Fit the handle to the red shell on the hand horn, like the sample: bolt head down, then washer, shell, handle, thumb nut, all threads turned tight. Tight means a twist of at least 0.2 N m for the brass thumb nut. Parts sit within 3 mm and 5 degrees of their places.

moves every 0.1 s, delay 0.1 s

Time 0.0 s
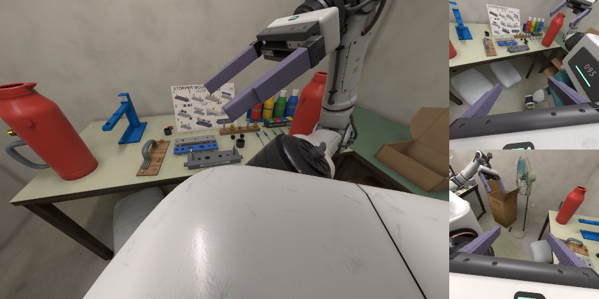C538 R497518316420553474471504596128e575553340 L419539239543559568590463476128e420543140 E425538

hold
B500500498
B500500492
B500500484
B500500477
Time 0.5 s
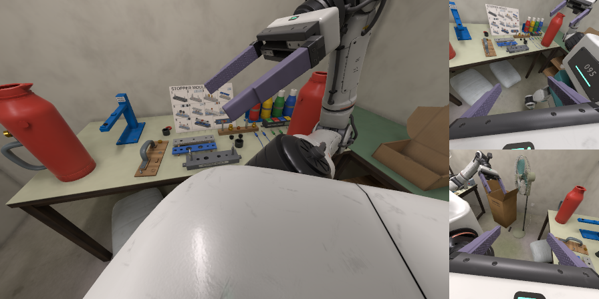C538 R497518316420553474471504596128e574553341 L419539239543559568590463476128e420543139 E425538

B500500470
L500500501 B500500462
R501500500 B500500455
B500500449
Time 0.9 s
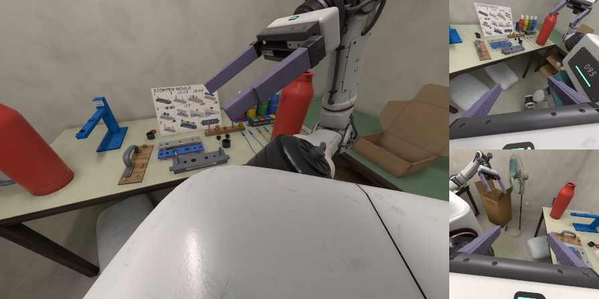C538 R497518316420553474471504596128e573553341 L419540239543559568590463476128e421543138 E425538

B500500443
B500500438
B500500433
B500500429
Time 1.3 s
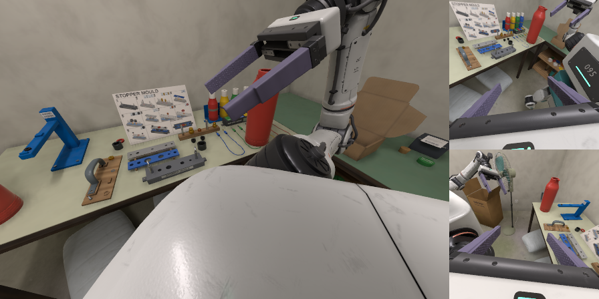C538 R497518316420553474471504596128e575553340 L419540240543559568590463476128e420543140 E425538

B500500426
B500500423
B500500421
L500500501 B500500419
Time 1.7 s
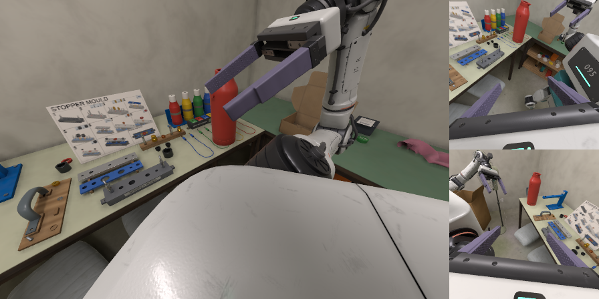C538 R497518316419553474471504596128e572553342 L419539240543559568590463476128e422543137 E425538

B500500419
B500500419
B500500420
B500500421
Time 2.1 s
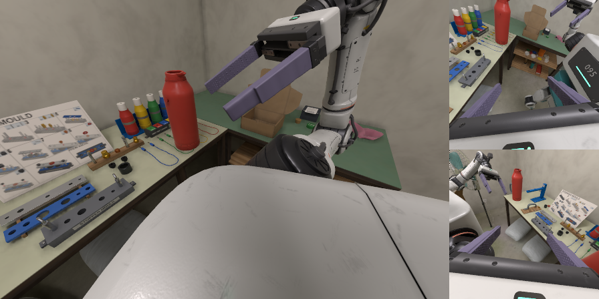C538 R497518316419553474471504596128e575553340 L419540240543559568590463476128e419543140 E425538

B500500424
B500500427
R500500500 B500500431
B500500436
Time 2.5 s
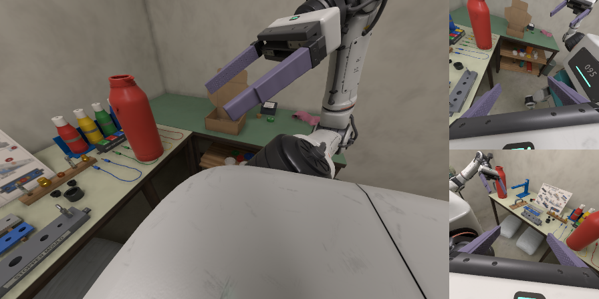C538 R497518316419553474471504596128e575553340 L419540240543559568590463475128e419543140 E425538

L500500499 B500500441
B500500446
B500500452
B500500458
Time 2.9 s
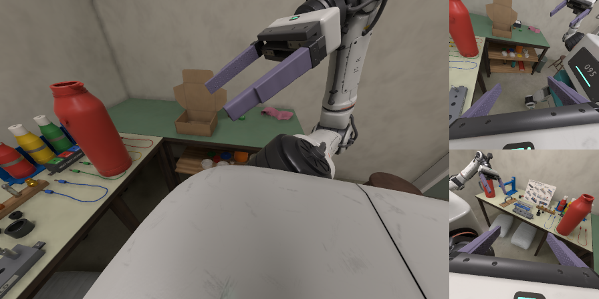C538 R497518316419553474471504596128e575553340 L419539240543560568590463476128e420543140 E425538

B500500465
B500500473
L500500499 B500500480
R499500500 B500500488
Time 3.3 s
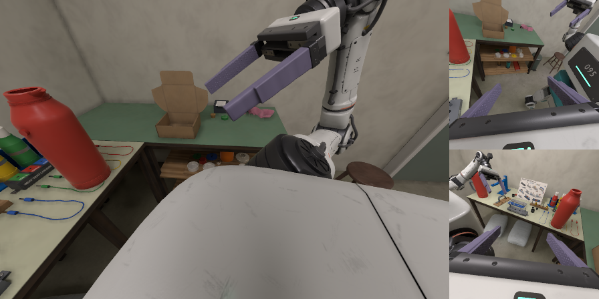C538 R497518316419553474471504596128e575553340 L419540239543560568590463476128e420543140 E425538

B501500494
B508500490
B521500476
B536499459
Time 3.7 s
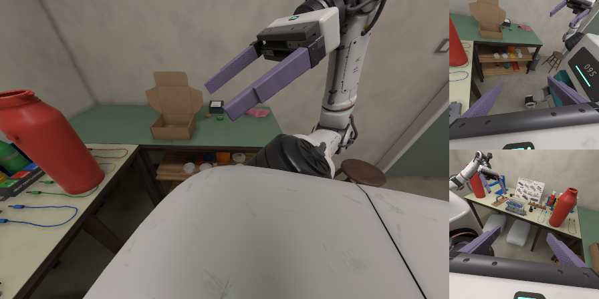C538 R497518316419553474471504596128e574553341 L419539239543560568590464476128e421543139 E425538

B547498446
R499501501 L499501502 B554497438
B555496435
L500500501 B552497439
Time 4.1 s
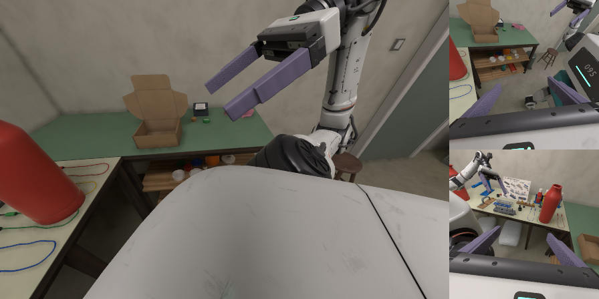C538 R497518316420553474472504596128e575554340 L419540240543559568590463476128e420543140 E425538

B545498448
B534498461
B519499477
L502499499
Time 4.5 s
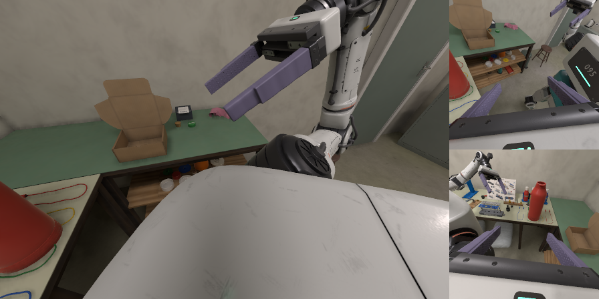C538 R497518316420553474471504596128e576553340 L419540240543559568590463475128e422543139 E425538

R501499498
L501499498
hold
hold
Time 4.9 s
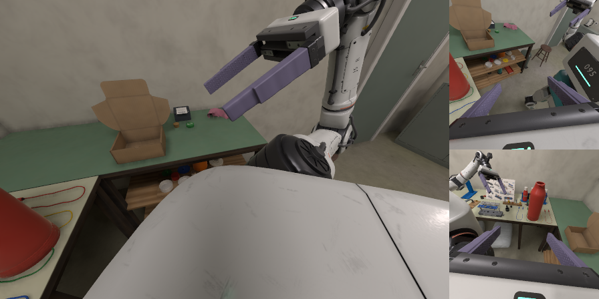C538 R497518316420553474471504596128e575553340 L419540239543559568590463476128e420543140 E425538

R501500500
hold
hold
hold
E508500
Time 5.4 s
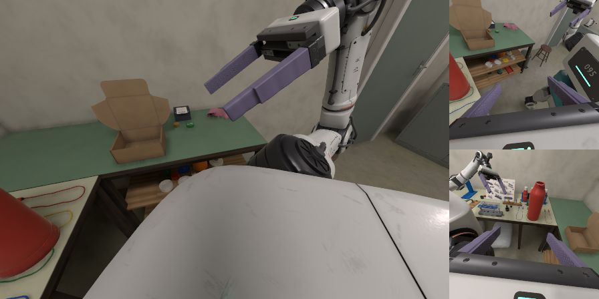C538 R497518316420553474471504596128e575553340 L419540239543559568590463476128e420543140 E425538

E526499
E550499
E576498
E602498
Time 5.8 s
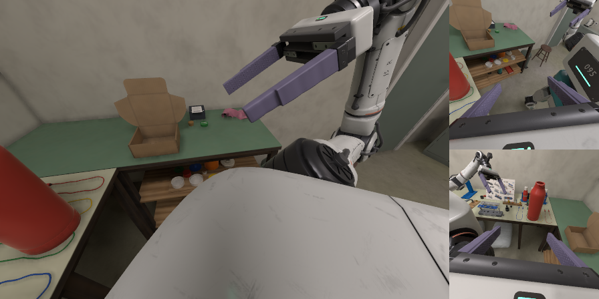C538 R512518315416553489489504599128e594553325 L422540254554559559584463460128e405543156 E435538

E625497
E644496
E658496
E668496
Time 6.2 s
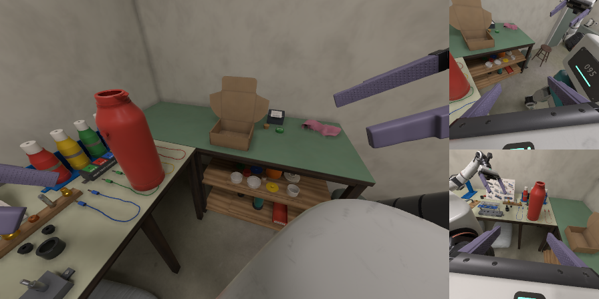C537 R558519294424553538547504588128e631554256 L448540294578559518547463420128e379543223 E469537

E673496
E672496
E666496
E656496
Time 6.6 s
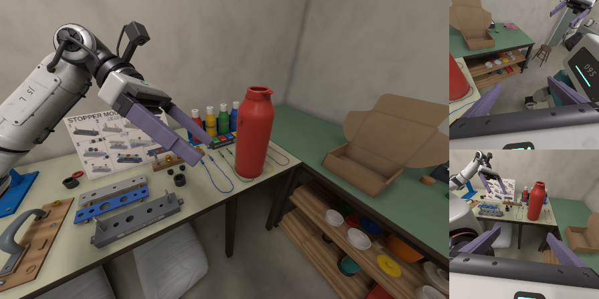C536 R586519237471553580595504532128e613554160 L507540313569559459479463410128e408544308 E513536

E641496
E621497
E597498
E571498
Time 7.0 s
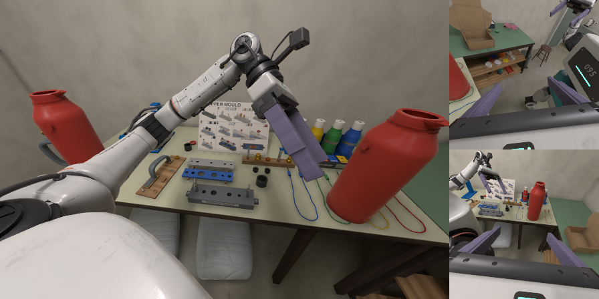C535 R576519190518553583597504476128e557554110 L550540296537559428433463435128e464544346 E545535

E543499
hold
hold
hold
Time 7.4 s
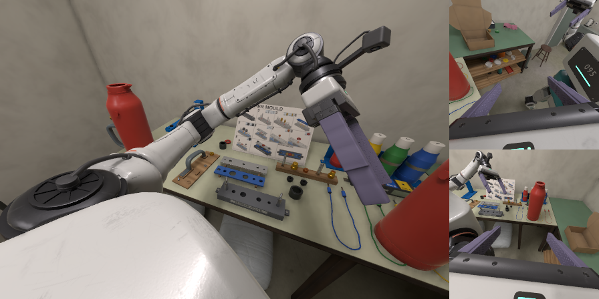C535 R570519179530553579592504462128e539554103 L559541288526559424425463446128e482544350 E554535

hold
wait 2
L494502505501497500460
L487504511502493501460
L478506518503489501460
